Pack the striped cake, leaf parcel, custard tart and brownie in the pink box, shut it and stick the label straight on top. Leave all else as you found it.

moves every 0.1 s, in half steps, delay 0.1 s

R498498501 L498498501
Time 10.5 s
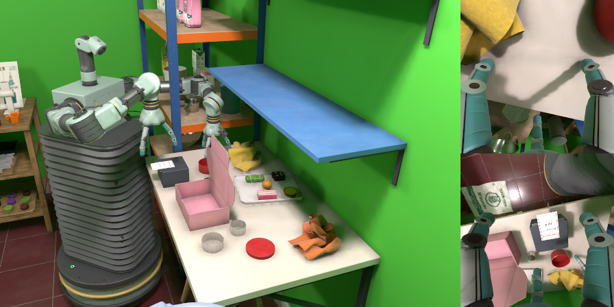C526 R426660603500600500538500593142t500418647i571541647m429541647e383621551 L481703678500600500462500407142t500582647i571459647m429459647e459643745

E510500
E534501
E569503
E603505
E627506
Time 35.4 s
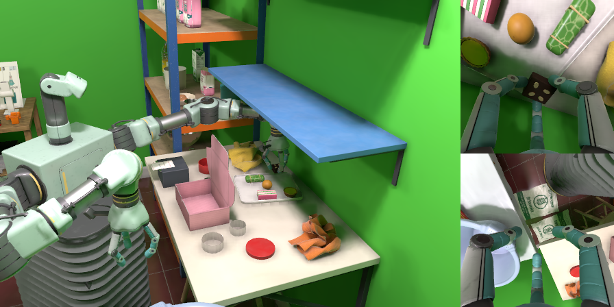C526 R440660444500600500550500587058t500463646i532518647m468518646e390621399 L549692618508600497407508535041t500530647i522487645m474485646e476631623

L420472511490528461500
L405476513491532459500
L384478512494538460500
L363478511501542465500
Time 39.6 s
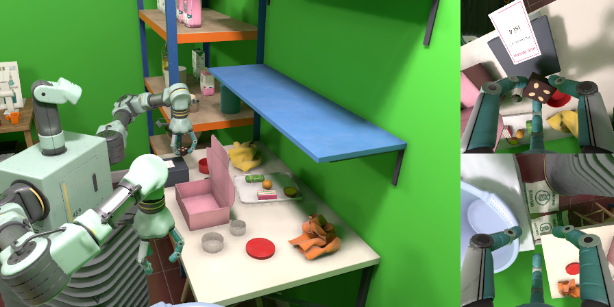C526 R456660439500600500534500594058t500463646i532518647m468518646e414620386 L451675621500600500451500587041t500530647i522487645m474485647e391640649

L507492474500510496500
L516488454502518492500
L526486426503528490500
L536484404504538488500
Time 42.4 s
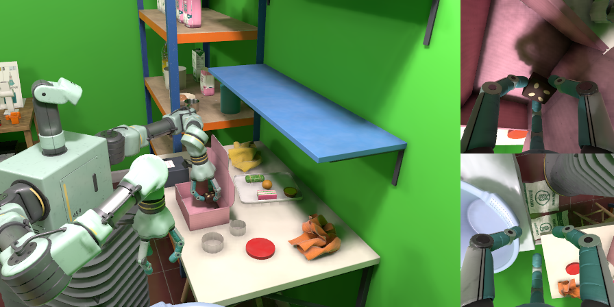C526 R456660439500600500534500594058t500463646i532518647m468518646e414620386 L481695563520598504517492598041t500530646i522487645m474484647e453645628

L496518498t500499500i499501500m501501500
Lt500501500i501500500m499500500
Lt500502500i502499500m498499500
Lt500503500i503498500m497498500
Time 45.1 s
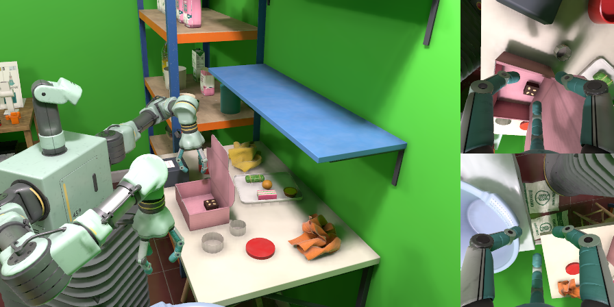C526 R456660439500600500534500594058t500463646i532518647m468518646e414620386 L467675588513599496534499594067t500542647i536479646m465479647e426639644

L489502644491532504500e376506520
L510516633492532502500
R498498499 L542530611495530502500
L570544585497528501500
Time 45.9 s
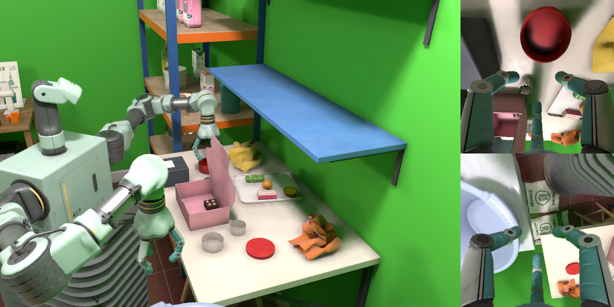C526 R456660439500600500534500594058t500463646i532518647m468518646e414620386 L483685622506599486562508578067t500542647i536479646m464479647e409639648

L651526477512522502500
L649514469517522502500
L639504466517520502500
Re502502501 L622500463517518502500e637506419
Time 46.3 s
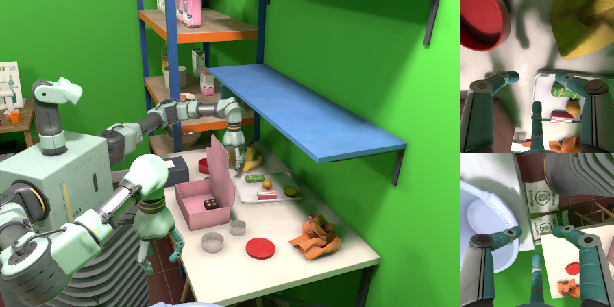C526 R456660439500600500534500594058t500463646i532518647m468518646e414620386 L508690620502600492572504569067t500542647i536479646m464479647e435641640

L596502470512514502500
L570510476511510501500
L542520486507506499500
L521526491
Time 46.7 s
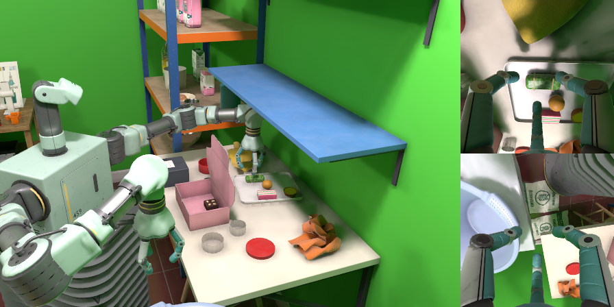C526 R456660439500600500534500594058t500463646i532518647m468518646e414621386 L524692615500600499577501564067t500542647i536479646m464479647e454642628

L506522497
L499514497
L499504497
hold
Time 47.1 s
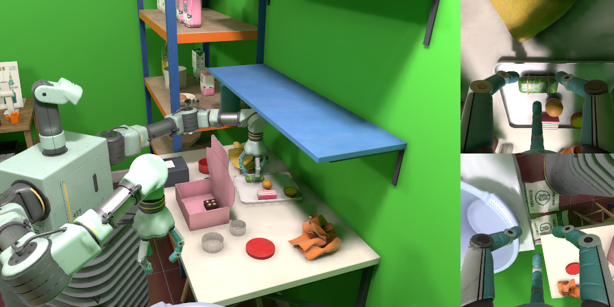C526 R456660439500600500534500594058t500463646i532518647m468518646e414620386 L526696615500600500578500563067t500542647i536479646m464479647e456643626

hold
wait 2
L496504498
L496512498500496500500
L496524498502494501500
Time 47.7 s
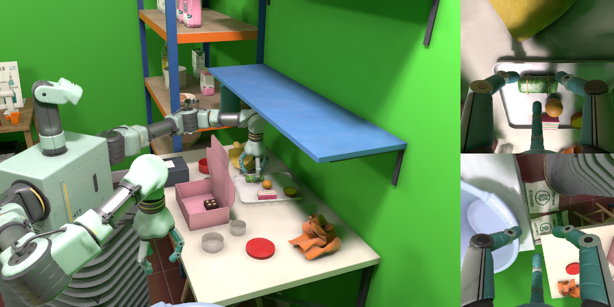C526 R456660439500600500534500594058t500463646i532518647m468518646e414621386 L526696615500600500578500563067t500542647i536479646m464479647e456644626

L498528499t500496500i497502500m504503500
L497524496500496500500t500488500i490506500m511506500
Lt500488500i490506500m511506500
L496502498t500488500i490506500m511506499
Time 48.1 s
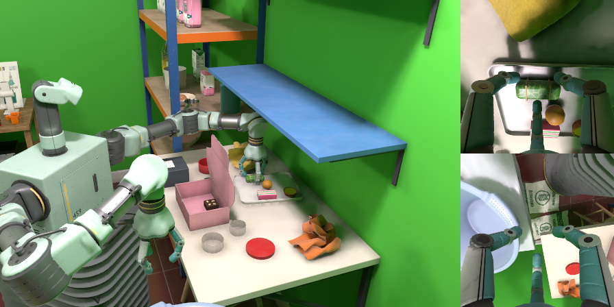C526 R456660439500600500534500594058t500463646i532518647m468518646e414621386 L526701615500600500576500565058t500537647i533481646m468482647e456645626

Lt500498500i496502500m502501499
Lt500498499i496501499m506504498
Lt500498498i497500498m507504497
Lt500495498i494501498m510505497
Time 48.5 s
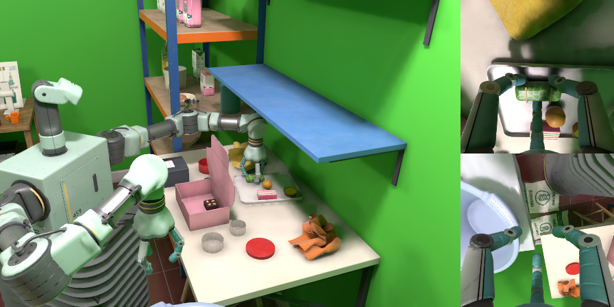C526 R456660439500600500534500594058t500463646i532518647m468518646e414621386 L526702614500600500576500566045t500530647i527486647m473484647e456646626

Lt500495499
Lm508505498
hold
hold
L498492499
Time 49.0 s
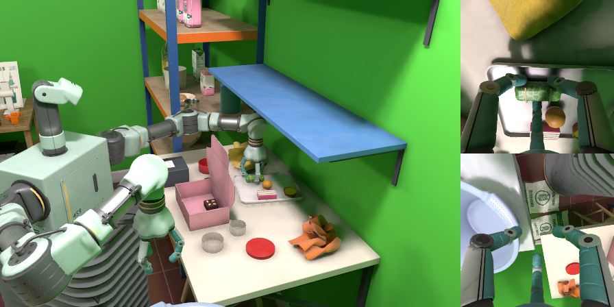C526 R456660439500600500534500594058t500463646i532518647m468518646e414621386 L526702614500600500576500566043t500528646i526486646m474485647e456646626

L498486499
L496474498
L494462499
L483450502498498499500i495499499
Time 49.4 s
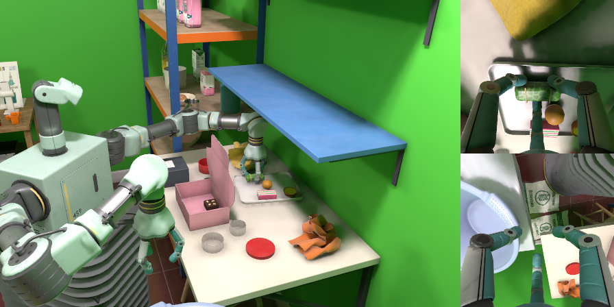C526 R456660439500600500534500594058t500463646i532518647m468518646e414621386 L526700614500600500576500566042t500528646i525486646m474484647e456645626

L467446507496496498500
L441454513492494498500
L415464523488492496500
L387476528482490495500
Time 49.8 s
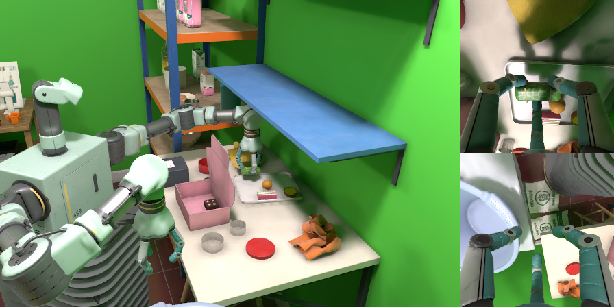C526 R456660439500600500534500594058t500463646i532518647m468518646e414621386 L520692616501600497574501567043t500528646i525486646m473484647e452643630

L368482531480488494500
L352482527481486497500
L346476520486484497500
L345468505489484499500e353486541
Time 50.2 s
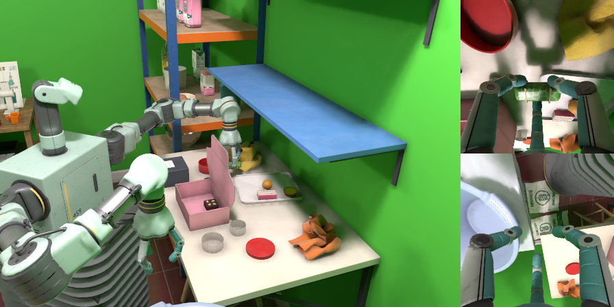C526 R456660439500600500534500594058t500463646i532518647m468518646e414621386 L498689621505599487569506572043t500528646i525486646m473484647e430641642

L349462489494486499500e362494528
L359460463500488500500
L372460438508490502500
L398462407514492503500
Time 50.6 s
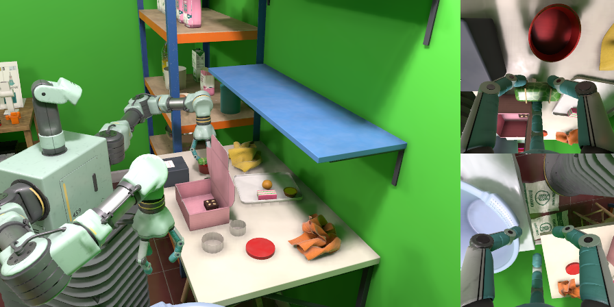C526 R456660439500600500534500594058t500463646i532518647m468518646e414621386 L473683619507599485563507578043t500528646i525486646m473484647e405639648

L426468381520494504500
L462476359524498506500
L492484350528502506500
L518494356528504506500
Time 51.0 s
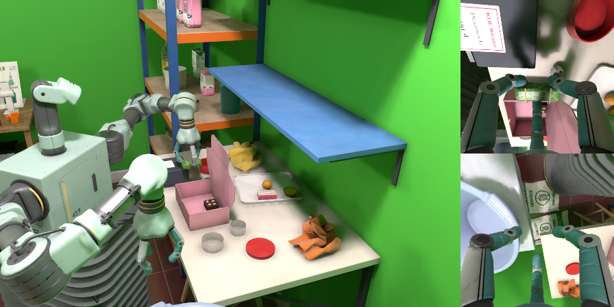C526 R456660439500600500534500594058t500463646i532518647m468518646e414621386 L461679599505600498560498580043t500528646i525486646m473484647e405637648

L533502366526506507500
Re500500500 L538508391520504506500e688524412
L532512415514504503500e636512421
L521512448509502500500e579502447
